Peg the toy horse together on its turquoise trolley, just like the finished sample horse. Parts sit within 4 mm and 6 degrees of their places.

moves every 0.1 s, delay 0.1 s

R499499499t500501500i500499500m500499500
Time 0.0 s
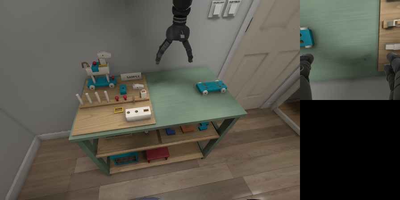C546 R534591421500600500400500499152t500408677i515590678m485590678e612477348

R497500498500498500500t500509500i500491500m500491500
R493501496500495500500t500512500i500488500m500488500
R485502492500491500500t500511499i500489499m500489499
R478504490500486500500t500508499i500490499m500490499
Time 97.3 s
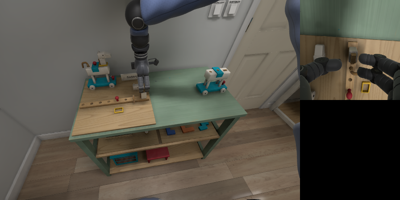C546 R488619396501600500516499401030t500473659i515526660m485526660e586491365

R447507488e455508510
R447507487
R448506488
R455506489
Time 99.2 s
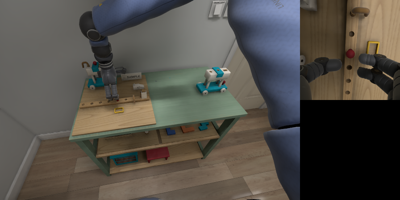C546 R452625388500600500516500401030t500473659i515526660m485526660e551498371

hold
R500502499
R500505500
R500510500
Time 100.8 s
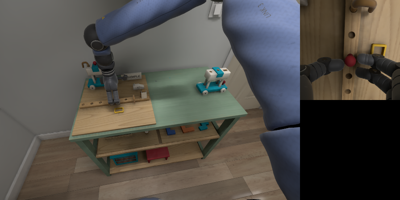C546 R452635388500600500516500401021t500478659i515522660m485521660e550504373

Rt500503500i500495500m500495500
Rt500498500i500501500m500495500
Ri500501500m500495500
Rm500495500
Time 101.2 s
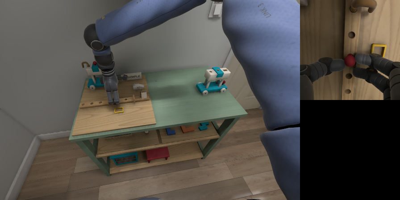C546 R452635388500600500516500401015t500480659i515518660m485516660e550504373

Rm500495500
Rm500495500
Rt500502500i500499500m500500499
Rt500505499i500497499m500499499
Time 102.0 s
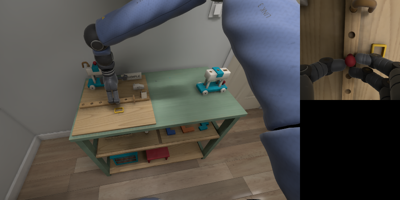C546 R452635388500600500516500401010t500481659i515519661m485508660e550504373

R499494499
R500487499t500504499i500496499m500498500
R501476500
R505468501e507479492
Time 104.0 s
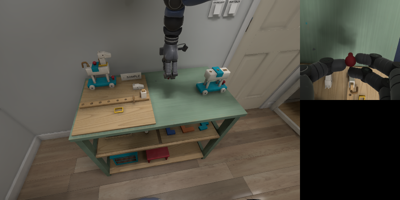C546 R525605404500600500516500401009t500481659i515519660m485507659e616484350

R553489511e531500480
R553488511e530501480
R553489511e528502481
R552488511e526501481
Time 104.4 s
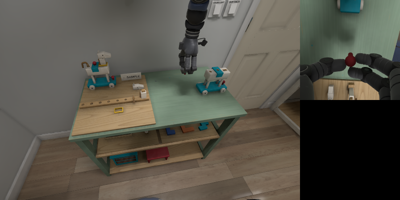C546 R551600409500600500516500401009t500481659i515519660m485507659e630483341

R552489511e523502482
R553488511e521502483
R552488511e520503484
R551488510e517502485
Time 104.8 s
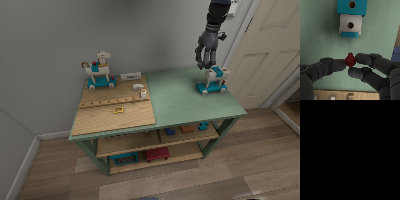C546 R571596414499600500516500401009t500481659i515519660m485507659e641483332

R545490509
R536491507
R524493505
R514495502
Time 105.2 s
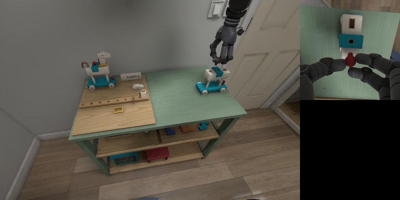C546 R593592419499600500516500401009t500481659i515519660m485507659e648484326

R506497501
hold
hold
hold
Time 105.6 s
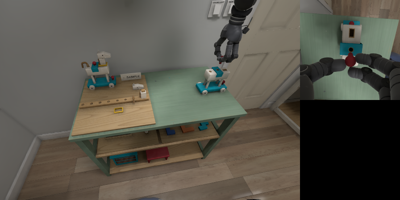C546 R597591420500600500516500401009t500481659i515519660m485507659e649484325

hold
hold
R498498498
hold
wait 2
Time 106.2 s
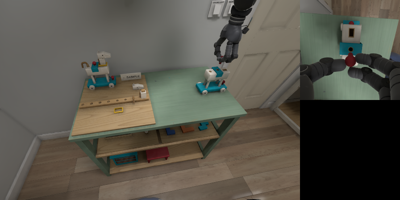C546 R597591419500600500516500401009t500481659i515519660m485507659e649484325

R499501499
R500504499
R500510498
R500514498501500500500
R499515498e503508503
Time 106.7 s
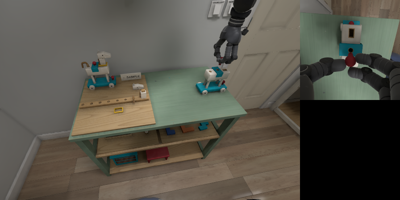C546 R597592419500600500516500401009t500481659i515519660m485507659e649486326

R499513498
R498510499
R499508499
R499509499t500502499i500495498
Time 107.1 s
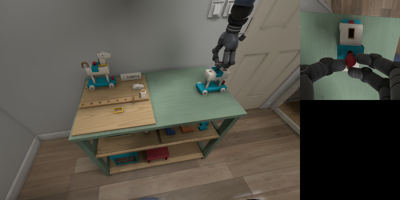C546 R597599419500600501516501401009t500481659i515519660m485507659e650488326

R499511499
R499512499
R499511499
R499506499
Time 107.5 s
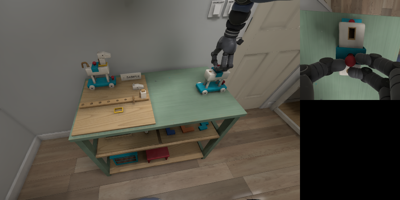C546 R597605419500600501516501401009t500481659i515518660m485507659e651491328

hold
hold
Rt500502499i500496498
Rt500501500i500499500
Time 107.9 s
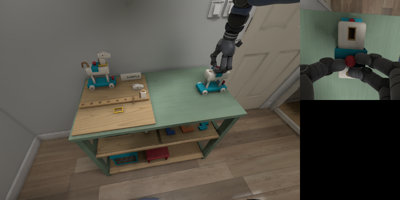C546 R597607419500600501516501401009t500481659i515518660m485507659e651492328

Rt500499500i500501500m500501500
Rt500498500i500502500m500503500
Rt500496500i500503500m500504500
Rt500495500i500504500m500505500
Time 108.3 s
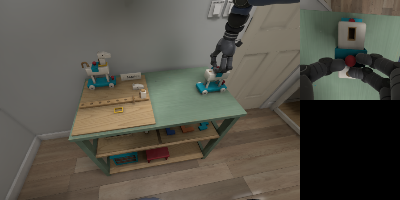C546 R597607419500600501516501401011t500480659i515520661m485507659e651492328

Rt500494500i500506500m500514501
Rt500498500i500504500
hold
Rm500504500
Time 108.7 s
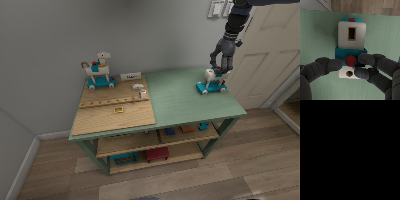C546 R597607419500600501516501401025t500474659i515525661m485519660e651492328

R499498498m500502500
R499494498
R496489498i500499499
R485489496t500500499i500498499e494494503
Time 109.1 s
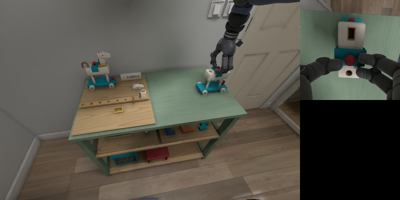C546 R597606419500600501516501401027t500475659i515525661m485523660e651491328

R473492493t500496500i500502500m500504500e490494507
R460498490t500495500i500504500m500505500e486497512
R451504488e484500516
R447507487e481501519
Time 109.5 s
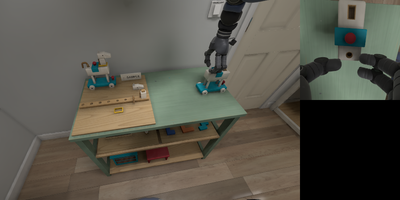C546 R584604416501600501516501401033t500471659i515527660m485527660e647488330

R447508486e480502520
R447508486e478502520
R447507486e477503521
R447507487e475503521
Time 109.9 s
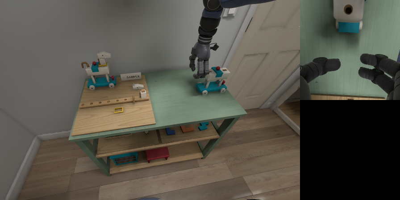C546 R565608411501600501516501401036t500470659i515529660m485528660e638488338

R446507486e473503522
R446508487e471504522
R446507487e470503521
R447508486499500501500e469505521
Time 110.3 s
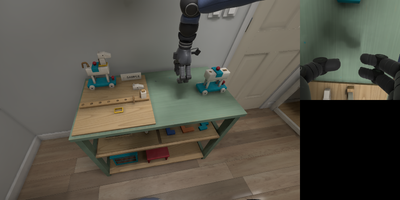C546 R540612405501600501516501401036t500470659i515529660m485528660e626487347

R447506487e468505521
R447508487e466506521
R447508487e464507520
R447508486e463507518
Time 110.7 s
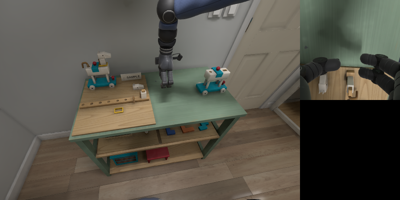C546 R517616400501600500516500401036t500470659i515529660m485528660e610489356

R449507486e463507517
R456505488e467507514
R464504491e473506511
R475504493
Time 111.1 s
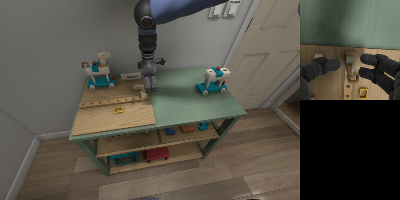C546 R499618396501600500516500401036t500470659i515529660m485528660e594490363

R484501495
R493500497
R497499499
hold
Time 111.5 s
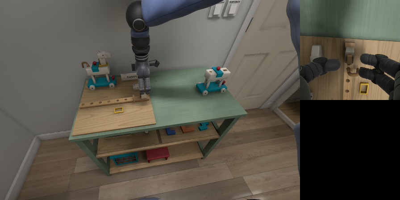C546 R492620394500600500516500401036t500470659i515529660m485528660e588491365

hold
R499502499
R499507499
R499514500
R499519501
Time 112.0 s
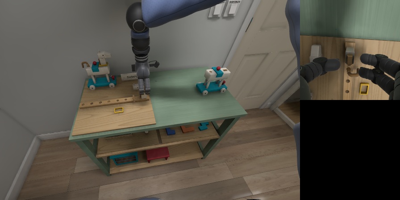C546 R492621394500600500516500401036t500470659i515529660m485528660e588492366

R499520500
R499517499
R499513499
R499509499e500506503
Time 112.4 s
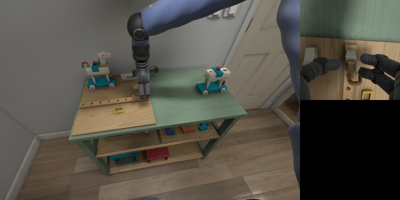C546 R492629394500600500516500401036t500470659i515529660m485528660e587498368

R499504499e500504502
Re501502501
hold
Rt500507500i500496500m500496500
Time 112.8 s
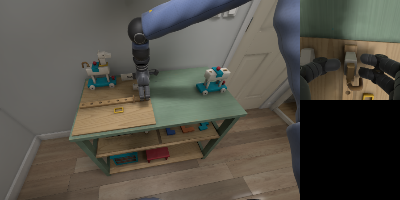C546 R492632394500600500516500401036t500470659i515529660m485528660e586499369

Rt500508500i500495500m500495500
Ri500495500m500495500
Ri500495500m500495500
Ri500495500m500495500
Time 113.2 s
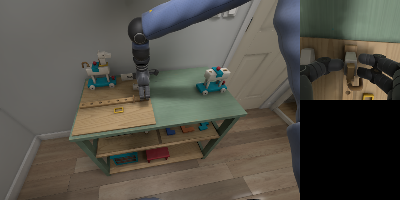C546 R492632394500600500516500401026t500476659i515525660m485525660e586499369

Rt500502499i500495500m500495500
Rt500499500i500495500m500495500
Rt500500499i500499499m500499499
Rt500502498i500499499m500498499
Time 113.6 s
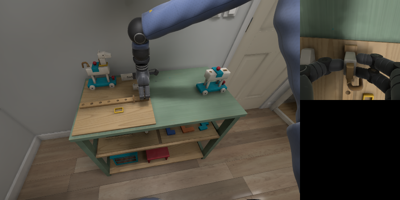C546 R492632394500600500516500401019t500478659i515520660m485519660e586499369

Rt500506497i500498498m500498498
R499498499i500497498m500497498
R499493499t500506497i500495498m500495498
R500487499t500505498
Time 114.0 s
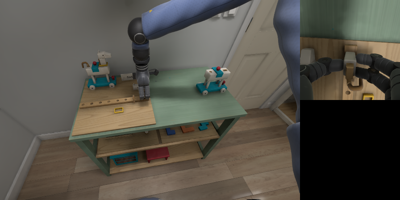C546 R492632394500600500516500401018t500478658i515519659m485519660e586499369

R505478500
R513472500i500496499
R529474501e529484485
R544480503e541488482
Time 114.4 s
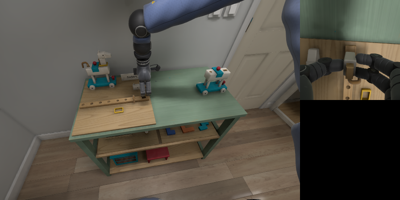C546 R494624395500600500516500401018t500479658i515519659m485519660e590495366

R552484504e547492480
R554485504e546494479
R553485504e544494478
R553485503e543495477
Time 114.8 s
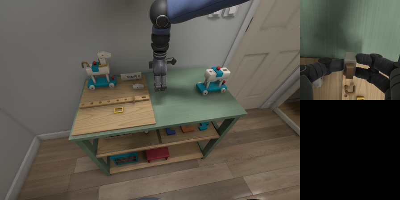C546 R515617396499600500516500401018t500479658i515519660m485519660e608490357

R553485503e541497476
R554485504e540498475
R553485504500499499500e538498474
R553484504e536499473
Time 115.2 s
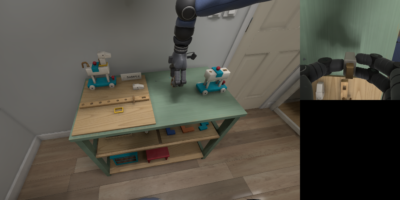C546 R535612398499600500516500401018t500479658i515519660m485519660e627488346

R553485503e534500473
R553485503e532501473
R553484504e530501474
R553485506e527502475
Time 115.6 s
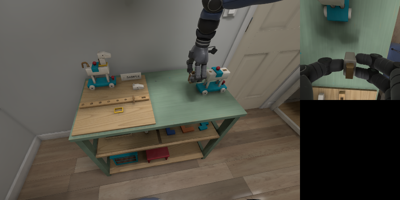C546 R561605400499600500517501401018t500479658i515519660m485519660e642487334

R552484507e523502477
R552485509e521503479
R551484512e517502482
R551485516500499499500e512502487
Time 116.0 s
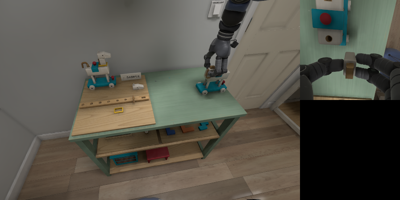C546 R584600403499600500517500401018t500479658i515519660m485519660e653488323

R546485524e504501495
R540488531500500498500e496500505
R531493532e491500511
R523499528
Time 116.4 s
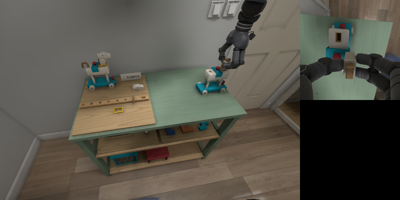C546 R602595411499600500518500402018t500479658i515519660m485519660e656488319

R513505518
R504508507
R500505501
hold
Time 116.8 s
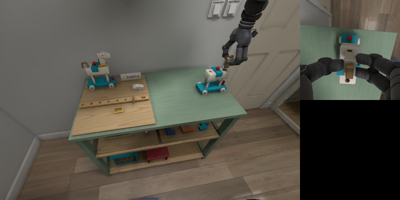C546 R611596421500600499518499402018t500479658i515519660m485519660e654489323

hold
hold
hold
R498501499501500500500
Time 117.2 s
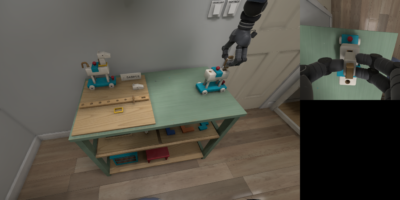C546 R611597421501600500517500402018t500479658i515519660m485519660e654489323

R498505499501500501500
R498507499i500495498
R499507499
R499506499
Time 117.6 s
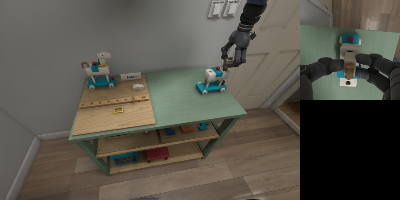C546 R611599422500600501517501402018t500479658i515519660m485519660e655490323

R499505499
R499505499
R499505498
R499503498
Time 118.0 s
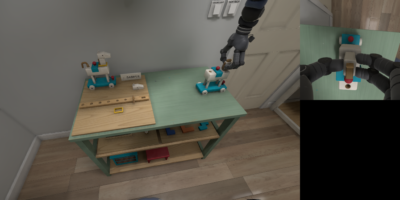C546 R611602422500600501517501402018t500479658i515519660m485519660e655492324

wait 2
Rt500503499i500496498m500496498
Rt500501500i500499500m500499500
Rt500499500i500501500m500501500
Rt500498500i500502500m500502500
Rt500497500i500503500m500503500
Rt500496500i500504500m500504500
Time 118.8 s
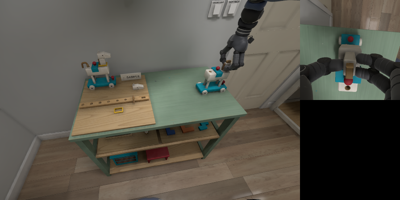C546 R611603421500600501517501402020t500477658i515520660m485520660e656493324

Rt500495500i500506500m500506500
Rt500497500
hold
hold
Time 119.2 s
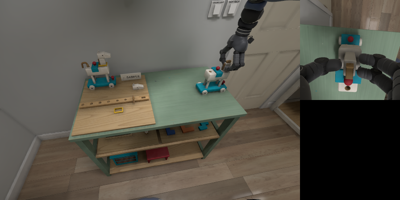C546 R611603421500600501517501402031t500472658i515526660m485525660e656493324

R499497499
R499493499
R498487499
R495477498e495490498
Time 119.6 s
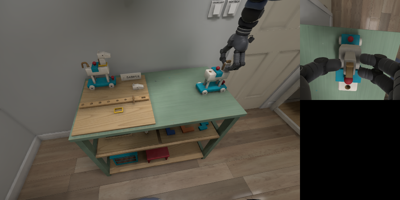C546 R611602421500600501517501402032t500472658i515527660m485527660e655492323

R489471496t500497500i500503500m500503500e493486498
R472481490t500490503i500511505m500511505e492491502
R456498485t500487509i500513510m500514510e492498508
R448508483t500489510i500512510m500512510e490501512
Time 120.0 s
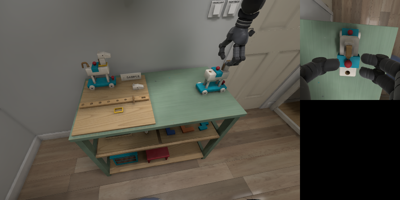C546 R603594419500600501517501402044t500466660i515533663m485533663e653487323

R447510482e489501514
R446510481t500497503e488502515
R446510481t500499501e487503516
R447510481e484503517
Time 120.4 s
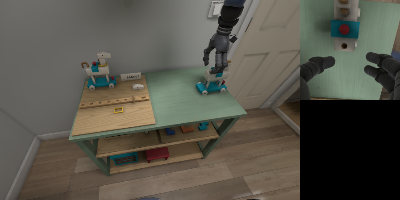C546 R584598412501600501517501402062t500458669i515542671m485542671e648487328

R447510481t500501499e482502519
R447511481e480502520
R446510482t500499500e478503521
R447510481500501501500e476504522
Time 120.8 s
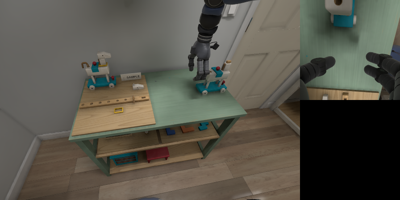C546 R561603405501600501517501402062t500458669i515542671m485542671e639486336

R446510481t500499501e474503522
R447510481e471503522
R447511482e469505523
R447510482e467505523
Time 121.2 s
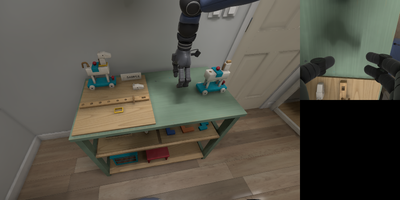C546 R536609396501600501516501401063t500457670i515542671m485542671e627486345

R447510481e465506523
R447510481e464506522
R447510481e462507521
R447510482e461507520
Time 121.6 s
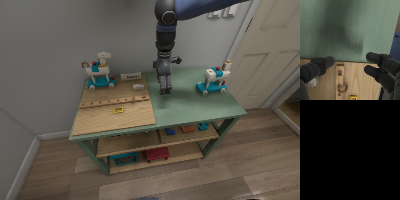C546 R514614389500600501516501401063t500457670i515542671m485542671e611487355

R447510482e458508520
R447510481499500501500e457509519
R447511481e455510517
R447511481e454510515
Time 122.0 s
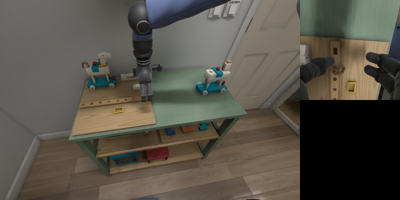C546 R492619381500600500516500401063t500457670i515542671m485542671e592489363

R447510481
R448510482
R450512482
R457514485e458514508
